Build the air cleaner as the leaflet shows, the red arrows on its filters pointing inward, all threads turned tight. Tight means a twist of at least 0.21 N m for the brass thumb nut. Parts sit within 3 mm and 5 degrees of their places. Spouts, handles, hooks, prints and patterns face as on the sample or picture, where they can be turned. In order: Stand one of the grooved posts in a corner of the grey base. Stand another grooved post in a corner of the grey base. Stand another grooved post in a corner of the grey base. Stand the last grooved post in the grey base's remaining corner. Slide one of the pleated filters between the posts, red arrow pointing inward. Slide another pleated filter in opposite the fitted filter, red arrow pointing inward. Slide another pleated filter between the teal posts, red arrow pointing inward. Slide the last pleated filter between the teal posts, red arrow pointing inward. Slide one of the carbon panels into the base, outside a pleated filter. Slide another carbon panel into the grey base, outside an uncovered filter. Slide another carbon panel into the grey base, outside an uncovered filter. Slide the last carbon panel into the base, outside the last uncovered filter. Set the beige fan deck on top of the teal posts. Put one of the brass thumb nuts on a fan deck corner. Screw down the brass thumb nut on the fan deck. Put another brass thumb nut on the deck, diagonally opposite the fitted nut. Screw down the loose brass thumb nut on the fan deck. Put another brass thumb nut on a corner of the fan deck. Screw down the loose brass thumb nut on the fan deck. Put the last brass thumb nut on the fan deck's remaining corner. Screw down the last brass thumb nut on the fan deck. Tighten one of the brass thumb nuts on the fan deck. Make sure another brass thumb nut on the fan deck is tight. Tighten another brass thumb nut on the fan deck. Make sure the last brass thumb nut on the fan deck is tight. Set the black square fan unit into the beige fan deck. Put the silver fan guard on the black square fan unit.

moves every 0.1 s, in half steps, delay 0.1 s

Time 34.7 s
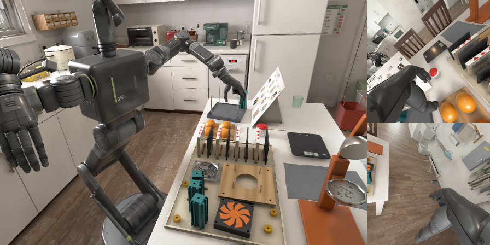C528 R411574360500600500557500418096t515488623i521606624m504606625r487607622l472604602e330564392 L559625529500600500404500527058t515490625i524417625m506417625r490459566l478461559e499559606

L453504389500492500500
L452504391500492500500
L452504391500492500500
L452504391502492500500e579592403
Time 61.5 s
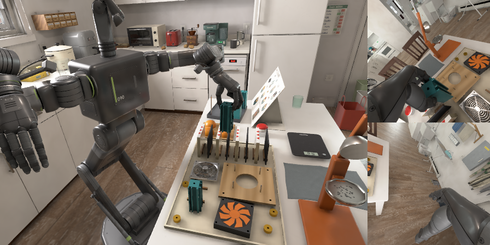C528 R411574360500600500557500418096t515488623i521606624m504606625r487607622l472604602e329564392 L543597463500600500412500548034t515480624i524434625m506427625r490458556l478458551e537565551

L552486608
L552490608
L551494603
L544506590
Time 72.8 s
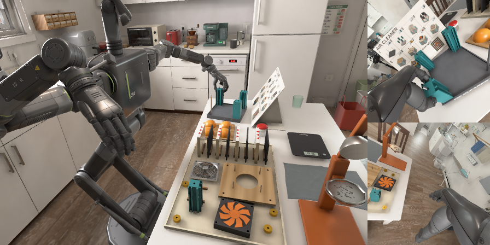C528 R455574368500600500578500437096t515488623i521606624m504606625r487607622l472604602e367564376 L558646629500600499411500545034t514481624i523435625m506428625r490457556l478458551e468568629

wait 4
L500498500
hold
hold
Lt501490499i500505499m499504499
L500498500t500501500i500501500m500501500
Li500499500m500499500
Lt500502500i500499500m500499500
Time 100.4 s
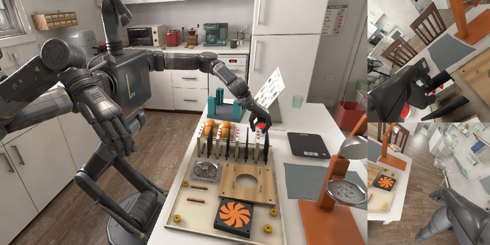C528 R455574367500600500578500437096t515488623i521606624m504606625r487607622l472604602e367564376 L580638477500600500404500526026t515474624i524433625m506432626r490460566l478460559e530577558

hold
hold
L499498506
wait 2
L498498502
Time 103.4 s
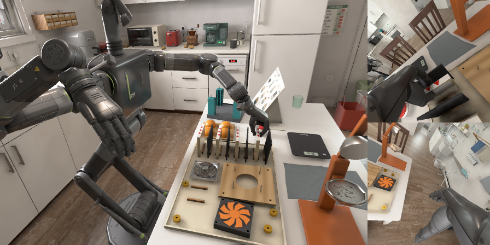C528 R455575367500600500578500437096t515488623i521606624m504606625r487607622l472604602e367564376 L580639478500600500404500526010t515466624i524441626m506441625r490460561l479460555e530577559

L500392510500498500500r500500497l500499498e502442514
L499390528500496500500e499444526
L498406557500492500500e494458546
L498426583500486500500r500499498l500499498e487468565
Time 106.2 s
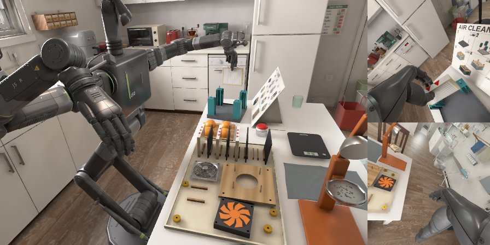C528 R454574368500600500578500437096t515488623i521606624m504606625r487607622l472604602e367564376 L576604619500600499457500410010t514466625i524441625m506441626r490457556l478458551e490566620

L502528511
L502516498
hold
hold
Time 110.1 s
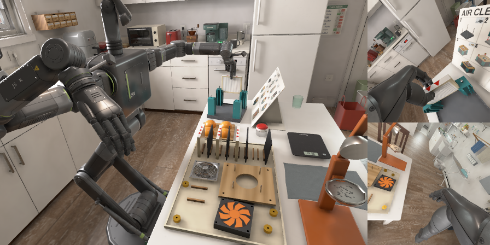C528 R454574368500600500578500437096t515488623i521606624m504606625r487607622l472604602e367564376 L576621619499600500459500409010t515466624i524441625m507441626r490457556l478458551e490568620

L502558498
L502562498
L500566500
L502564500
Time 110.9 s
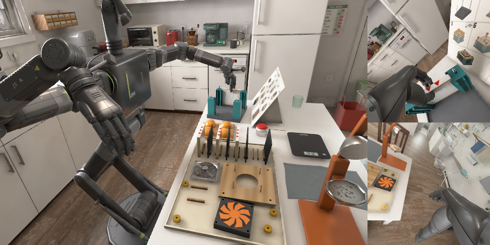C528 R455574368500600500578500437096t515488623i521606624m504606625r487607622l472604602e367564376 L576643619499600500459500409010t515466624i524441625m507441626r490457556l478458551e493571618

L502502498
L502500498
hold
hold
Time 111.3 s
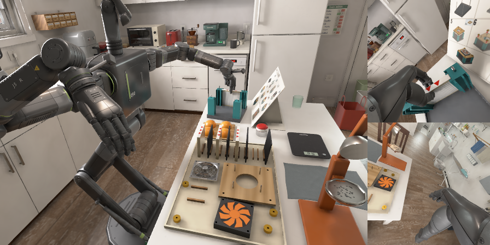C528 R455574368500600500578500437096t515488623i521606624m504606625r487607622l472604602e367564376 L576643619499600500459500409011t515467625i524441625m507441626r490457556l478458551e494571618

hold
Lt501494499i499503499m499503499
Lt501500500i500501500m500501500
Lt500501500i500499500m500499500
Lt500501500i500498500m500498500
Lt500501500i500497500m500497500
Lt500502500i500497500m500497500
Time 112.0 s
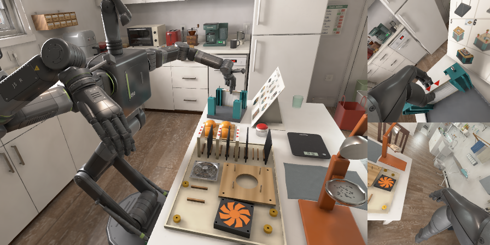C528 R455574368500600500578500437096t515488623i521606624m504606625r487607622l472604602e367564376 L576643619499600500459500409015t515469625i524439626m507439626r490457556l478458551e494571618

Lt500506500i500494500m500493500r500502504l500501501
Ll501502505
Lt500503500m500497500r500502507l500501504
L500498498l500501503
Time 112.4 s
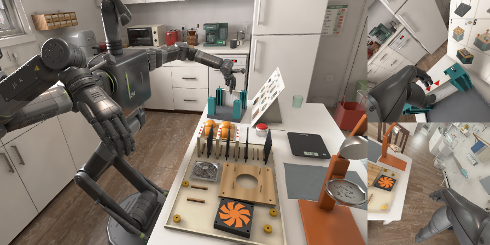C528 R455574368500600500578500437096t515488623i521606624m504606625r487607622l472604602e367564376 L576643619499600500459500409026t515474625i524433626m507432626r490459560l478460555e494571618

Lr500501504l500500502
Lr500500502
Lr500500502l501500502
Lr500500502
Ll500500502
hold
L502484500
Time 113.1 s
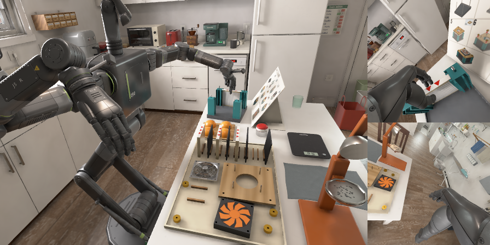C528 R455574368500600500578500437096t515488623i521606624m504606625r487607622l472604602e367564376 L576643619499600500459500409026t515474625i524433626m507433626r490460566l478460559e493571618

L502458500l501501501
L497430491500504500500
L490414476500508500500
L481422458500518500500
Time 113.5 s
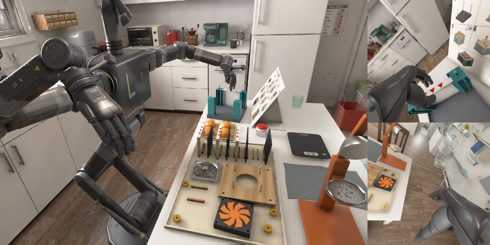C528 R455574368500600500578500437096t515488623i521606624m504606625r487607622l472604602e367564376 L576633618500600500457500410026t515474625i524433626m507433626r490460566l479461560e490569620

L473452444500530502500
L472478442500538502500
L476492449500540500500
L481496458500542500500
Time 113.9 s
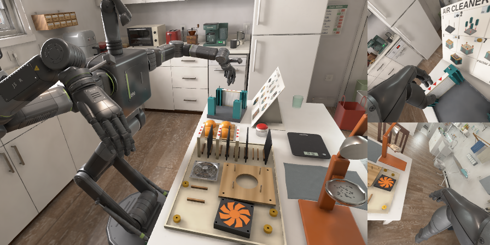C528 R454574368500600500578500437096t515488623i521606624m504606625r487607622l472604602e367564376 L570624606500600500437500423026t515474625i524433626m507433626r490460566l479461560e484568623

L484498463500542500500
L484498463500542502500
L484500463500542502500
L484500463500542500500
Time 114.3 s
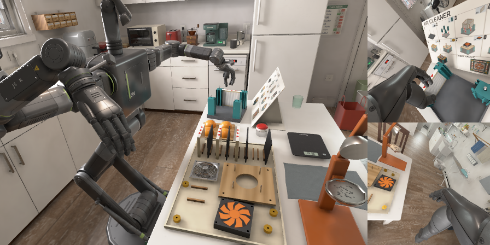C528 R454574368500600500578500437096t515488623i521606624m504606625r487607622l472604602e367564376 L567624600499600501419500442026t515474625i524433626m507433626r490460566l479461560e478568626

L484500465500542500500
L484500465500540500500e474504508
L486502465498540500500e478506508
L486502465498542500500e481504507
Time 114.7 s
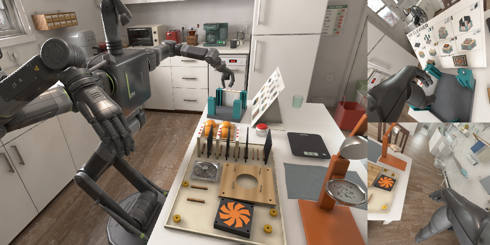C528 R454574368500600500578500437096t515488623i521606624m504606625r487607622l472604602e367564375 L563624592500600501404500471026t515474625i524433626m507433626r490460566l479461560e473568627

L486500465500542500500e483500507
L484500465500540500500e485500505
L484502465500540500500e487502504
L484502465500542502500e487502506
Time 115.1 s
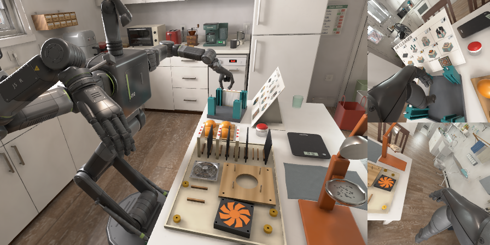C528 R454574368500600500578500437096t515488623i521606624m504606625r487607622l472604602e367564375 L560624586500600501400500496026t515474625i524433626m507433626r490460566l479461560e470568628

L484502465500542502500e491500503
L489500472498532500500e493500503
L495500485e494500501
L499500496500504500500e498502502
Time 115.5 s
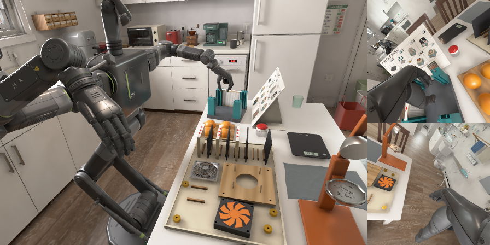C528 R454574368500600500578500437096t515488623i521606624m504606625r487607622l472604602e367564376 L557625579500600501402500522026t515474625i524433626m507433626r490460566l479461560e468568629

hold
hold
L497500485500516500500
L489500472500534500500
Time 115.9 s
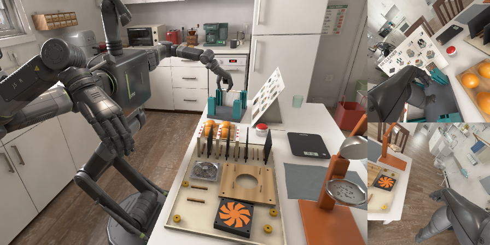C528 R454574368500600500578500437096t515488623i521606624m504606625r487607622l472604602e367564376 L556625579500600501403500522026t515474625i524433626m507433626r490460566l479461560e468569629

L484500465500542500500
L484500465500542500500
L484502463500542500500
L484502463500542502500
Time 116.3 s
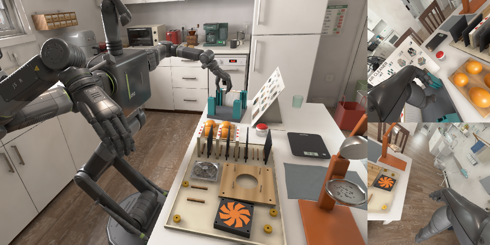C528 R454574368500600500578500437096t515488623i521606624m504606625r487607622l472604602e367564376 L553625572501600501413500549026t515474625i524433626m507433626r490460566l479461560e469568629

L486500465500540502500
L486500465500540500500
L484500465500542500500
L484502465500542500500
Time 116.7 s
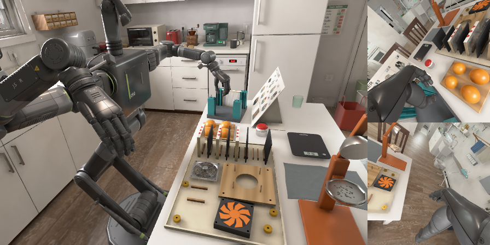C528 R454574368500600500578500437096t515488623i521606624m504606625r487607622l472604602e367564376 L549625564500600501433499575026t515474625i524433626m507433626r490460566l479461560e472568628

L486502465500540500500
L486502465500540502500
L484500465500542502500
L484500465500542500500
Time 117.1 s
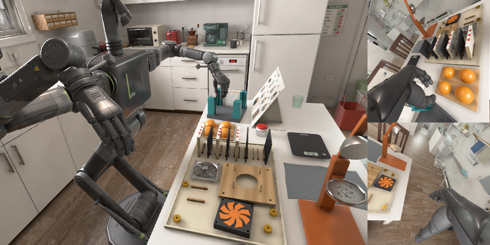C528 R454574368500600500578500437096t515488623i521606624m504606625r487607622l472604602e367564376 L545626557500600501458499591026t515474625i524433626m507433626r490460566l479461560e477568626

L484502465500542500500
L484502465500542500500
L484502465500540502500
L486500465500540502500
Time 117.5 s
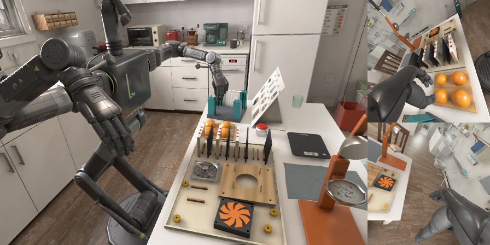C528 R454574368500600500578500437096t515488623i521606624m504606625r487607622l472604602e367564376 L542626550501600501486499599026t515474625i524433626m507433626r490460566l479461560e483568624

L486500465500540500500
L486500465500542500500e540494483
L484502465500542500500
L486500465500540500500
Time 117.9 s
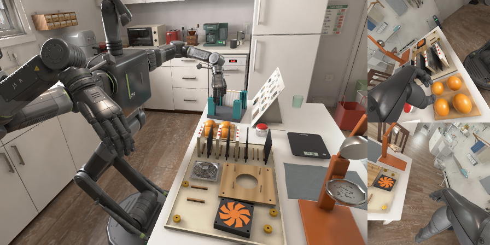C528 R454574368500600500578500437096t515488623i521606624m504606625r487607622l472604602e367564376 L538626543501600501515499599026t515474625i524433626m507433626r490460566l479461560e491568620

L484502465500540502500
L486502465500540502500
L484502465500542500500
L484502465500542500500
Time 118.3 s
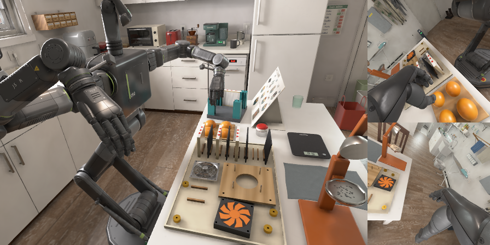C528 R454574368500600500578500437096t515488623i521606624m504606625r487607622l472604602e367564376 L535627536501600500543499590026t515474625i524433626m507433626r490460566l479461560e499568614

L484500465500540500500
L486502465500540500500
L484502465500542500500e541496461
L484502467500542502500e540494460
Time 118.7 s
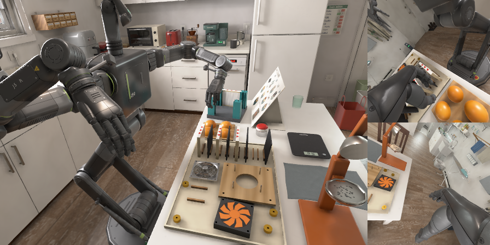C528 R454574368500600500578500437096t515488623i521606624m504606625r487607622l472604602e367564376 L531627529501600500567499574026t515474625i524433626m507433626r490460566l479461560e508568607

L484500467500540502500
L484500465500542500500
L484500465500542500500
L484502467500540500500
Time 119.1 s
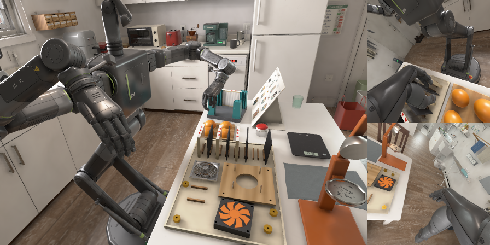C528 R455574368500600500578500437096t515488623i521606624m504606625r487607622l472604602e367564376 L528627522500600500586500552026t515474625i524433626m507433626r490460566l479461560e515568598

L484502467500540500500
L486502467500540500500
L484502465500542500500
L484502465500542500500e528496444
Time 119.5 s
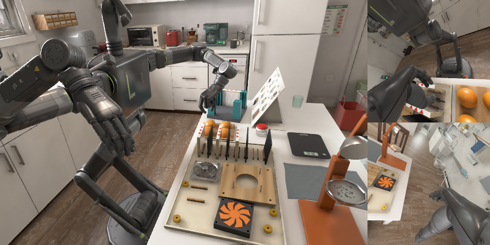C528 R455574368500600500578500437096t515488623i521606624m504606625r487607622l472604602e367564375 L525628516500600500596500529026t515474625i524433626m507433626r490460566l479461560e522569587

L484502467500540500500e527494440
L484502465500540500500
L481506460500540500500
L476510451500542500500
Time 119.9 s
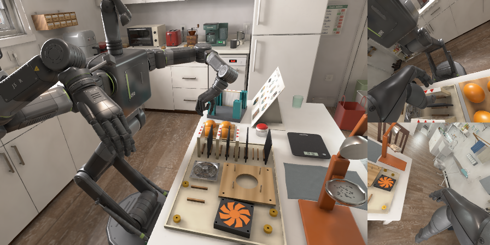C528 R455575367500600500578500437096t515488623i521606624m504606625r487607622l472604602e367564376 L521629508500600500600500500026t515474625i524433626m507433626r490460566l479461560e527569575

L472518442500538500500
L468528438500532500500e517516416
L475536455500518500500e510514441
L489538480500508500500
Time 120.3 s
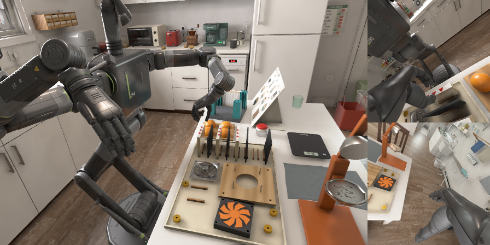C528 R455575367500600500578500437096t515488623i521606624m504606625r487607622l472604602e367564376 L515634495500600500597500474026t515474625i524433626m507433626r490460566l479461560e530572559

L498526498
hold
hold
hold
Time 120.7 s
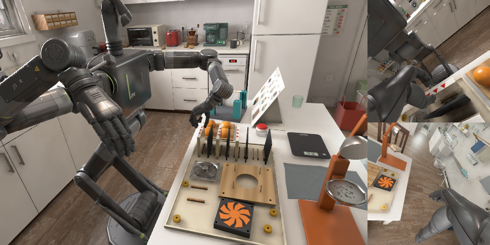C528 R455574368500600500578500437096t515488623i521606624m504606625r487607622l472604602e367564375 L515637495500600500596500474026t515474625i524433626m507433626r490460566l479461560e531573558

hold
hold
hold
L501500506
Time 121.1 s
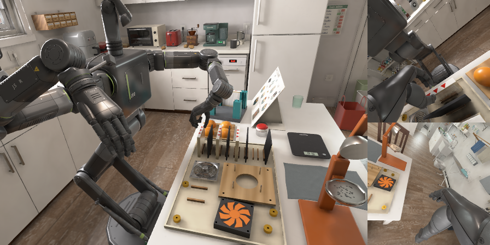C528 R455574367500600500578500437096t515488623i521606624m504606625r487607622l472604602e367564376 L514637495500600500596500474026t515474625i524433626m507433626r490460566l479461560e531573558

hold
hold
hold
L501520504
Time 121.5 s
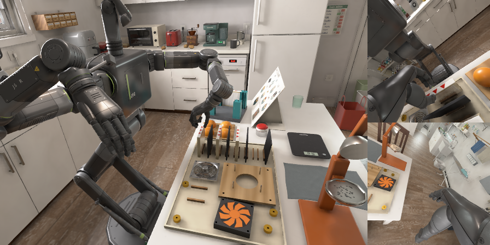C528 R455574367500600500578500437096t515488623i521606624m504606625r487607622l472604602e367564376 L514637495500600500596500474026t515474625i524433626m507433626r490460566l479461560e530573559

L503540507
L503546507
L502536502
L500522500
